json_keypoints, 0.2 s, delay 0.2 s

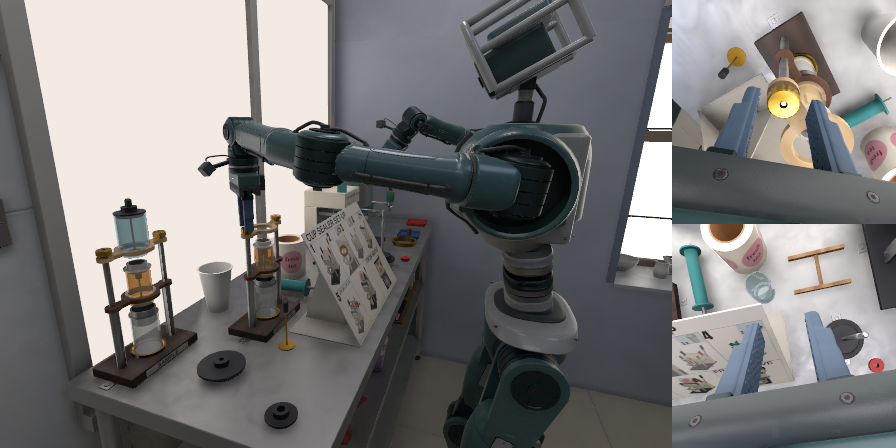R 420 -327 362, 57 0 -82, 1 -100 0, 35. L 600 163 289, 0 0 -100, 73 -69 0, 40. Base. Camera 113 872 508, 34 -91 -26, -94 -35 0
{"right": {"points": [351.5, -327.2, 460.5, 420.1, -299.2, 362.1, 420.8, -354.5, 362.4]}, "left": {"points": [600.0, 163.2, 408.5, 621.5, 142.8, 288.4, 578.2, 183.9, 288.6]}, "base": [0.0, 0.0, 0.000]}

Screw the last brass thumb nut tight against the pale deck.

{"right": {"points": [351.6, -327.4, 460.4, 420.2, -299.3, 362.0, 420.9, -354.7, 362.3]}, "left": {"points": [599.9, 163.2, 399.6, 621.2, 143.1, 279.5, 578.0, 184.2, 279.7]}, "base": [0.1, 0.0, 0.000]}
